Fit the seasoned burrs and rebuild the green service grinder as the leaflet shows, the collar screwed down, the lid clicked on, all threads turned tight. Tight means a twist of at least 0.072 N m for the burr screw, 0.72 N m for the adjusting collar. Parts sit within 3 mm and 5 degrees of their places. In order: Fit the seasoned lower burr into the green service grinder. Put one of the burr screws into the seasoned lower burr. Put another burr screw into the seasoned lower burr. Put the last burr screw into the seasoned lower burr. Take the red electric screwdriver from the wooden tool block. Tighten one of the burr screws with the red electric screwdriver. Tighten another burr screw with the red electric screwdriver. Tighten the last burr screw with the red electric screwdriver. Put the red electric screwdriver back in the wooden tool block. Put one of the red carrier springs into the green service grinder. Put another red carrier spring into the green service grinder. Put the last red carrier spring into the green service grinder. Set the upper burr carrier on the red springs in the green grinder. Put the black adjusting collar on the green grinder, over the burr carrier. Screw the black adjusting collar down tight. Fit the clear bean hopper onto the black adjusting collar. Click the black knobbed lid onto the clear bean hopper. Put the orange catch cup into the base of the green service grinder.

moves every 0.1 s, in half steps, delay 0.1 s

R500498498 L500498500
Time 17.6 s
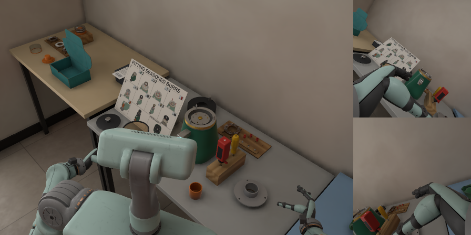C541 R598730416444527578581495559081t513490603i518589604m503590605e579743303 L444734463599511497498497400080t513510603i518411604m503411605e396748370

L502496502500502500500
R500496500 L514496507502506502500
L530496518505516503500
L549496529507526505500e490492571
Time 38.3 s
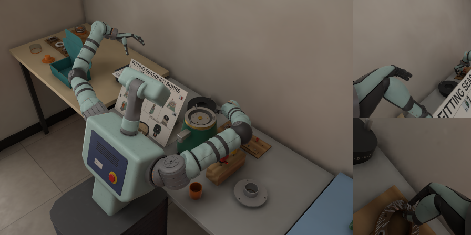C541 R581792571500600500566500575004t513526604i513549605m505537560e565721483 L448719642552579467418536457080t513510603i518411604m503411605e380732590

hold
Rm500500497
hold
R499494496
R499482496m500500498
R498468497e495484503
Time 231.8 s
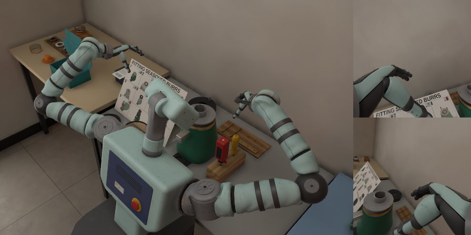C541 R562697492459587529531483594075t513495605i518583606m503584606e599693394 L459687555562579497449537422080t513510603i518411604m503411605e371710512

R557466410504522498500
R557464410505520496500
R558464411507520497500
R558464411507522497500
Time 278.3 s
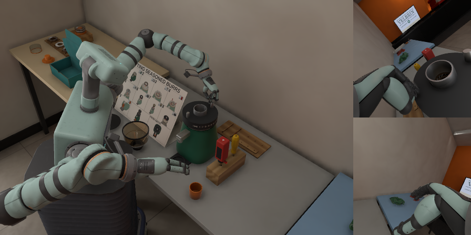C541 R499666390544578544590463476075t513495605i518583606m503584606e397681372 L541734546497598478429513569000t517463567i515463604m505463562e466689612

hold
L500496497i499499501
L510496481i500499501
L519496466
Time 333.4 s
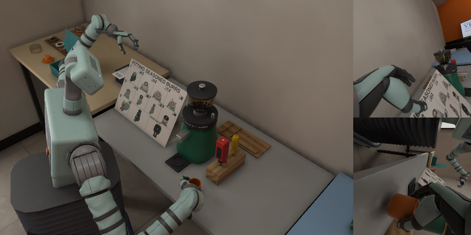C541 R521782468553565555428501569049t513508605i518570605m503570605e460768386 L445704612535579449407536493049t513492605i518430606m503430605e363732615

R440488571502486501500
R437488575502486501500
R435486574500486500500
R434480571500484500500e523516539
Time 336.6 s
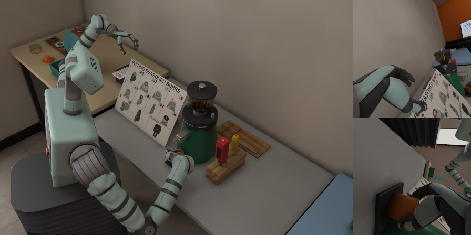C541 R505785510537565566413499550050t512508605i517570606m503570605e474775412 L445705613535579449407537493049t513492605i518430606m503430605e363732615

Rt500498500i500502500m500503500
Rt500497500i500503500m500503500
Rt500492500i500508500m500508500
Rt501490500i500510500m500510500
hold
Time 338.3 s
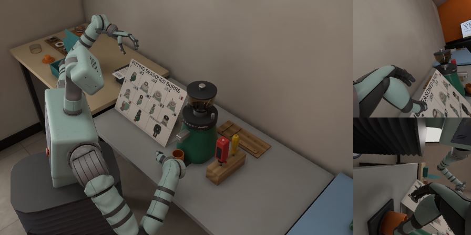C541 R495775496532573561420486558075t513495605i518583606m503583605e470771398 L445705613535579449407536493049t513492605i518430606m503430605e363732615

R503462484497518530500
R503460484497518530500
R503460484497518530500
R503462484497518530500
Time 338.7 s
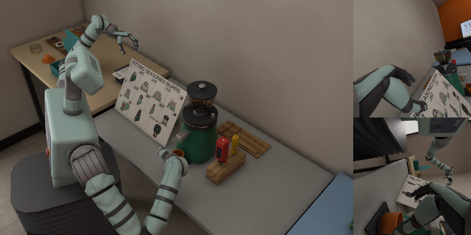C541 R495768493523580555432472568075t513495605i518583606m503583605e473766395 L445705612535579449407537493049t513492605i518430606m503430605e363732615

R503462484497518530500
R503460484497518530500
R503462482497518530500e508476488
R503464484497518530500
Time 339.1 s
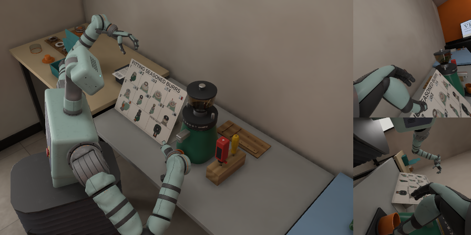C541 R496760490511586550451461578075t513495605i518583606m503583605e477760391 L445705612535579449407537493049t513492605i518430606m503430605e363732615

R503464484497518530500
R503466484497518530500
R503466484497518530500
R503466484497518530500
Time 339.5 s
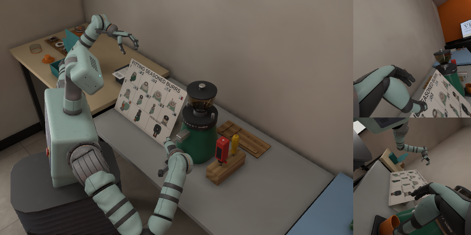C541 R496753487497588547473454584075t513495605i518583606m503583605e478754387 L445705612535579449407537493049t513492605i518430606m503430605e363732615

R502468486497518530500
R502470486497518530500
R502470488497518530500
R502472488497518530500
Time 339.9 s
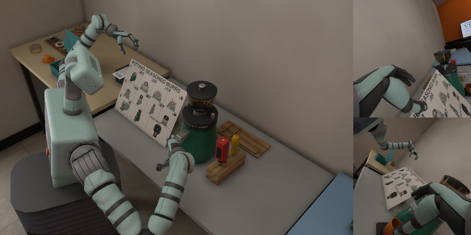C541 R497746484481587546499453588075t513495605i518583606m503583605e478745382 L445705612535579449407537493049t513492605i518430606m503430605e363732615

R502474488495518530500
R502476488495518530500
R501478490497518529500
R500482492497518530500
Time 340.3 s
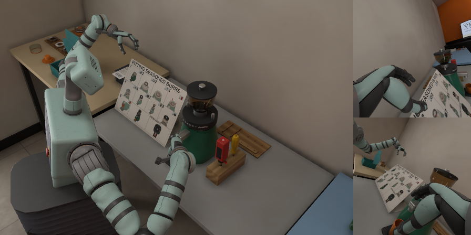C541 R497741482470583546519458589075t513495605i518583606m503583605e478739379 L445705612535579449407537493049t513492605i518430606m503430605e363732615

R502488494497518529500
R501492496499512516500
R499496497
R499498497500500500500
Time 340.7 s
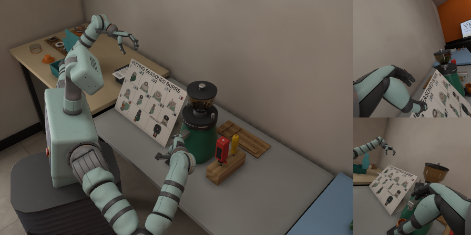C541 R497739481461578549535463586075t513495605i518583606m503583605e477735376 L445705612535579449407537493049t513492605i518430606m503430605e363732615

hold
hold
hold
hold
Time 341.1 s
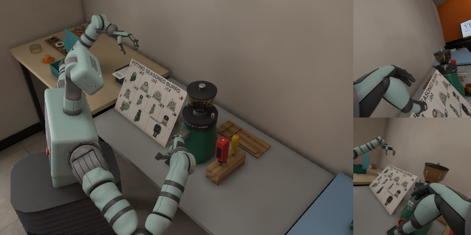C541 R497739481461578549535463586075t513495605i518583606m503583605e477735376 L445705612535579449407536493049t513492605i518430606m503430605e363732615

hold
hold
hold
hold
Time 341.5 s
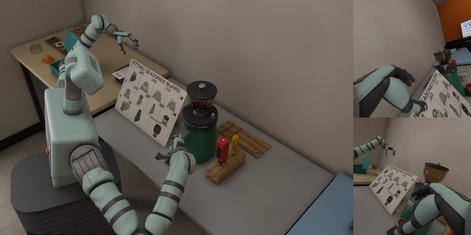C541 R497739481461578549535463586075t513495605i518583606m503583605e477735376 L445705612535579449407536493049t513492605i518430606m503430605e363732615

done
